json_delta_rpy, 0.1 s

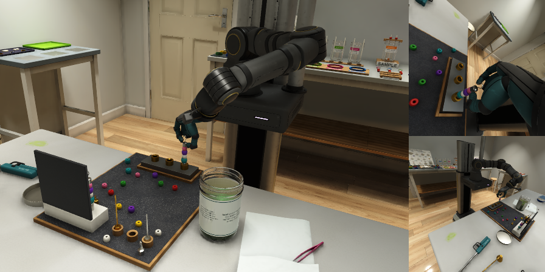R 439 -9 836, -3 -5 -100, -49 -87 5, 12, tips 14 22 90, 14 57 91, 6 37 62. Base. Camera 1128 350 1201, -84 -37 -40, -42 90 4

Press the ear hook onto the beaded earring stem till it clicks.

{"arm": {"position": {"x": 0.1, "y": 0.3, "z": 3.3}, "rotation": {"roll": 0.0, "pitch": 0.0, "yaw": 5.4}}}
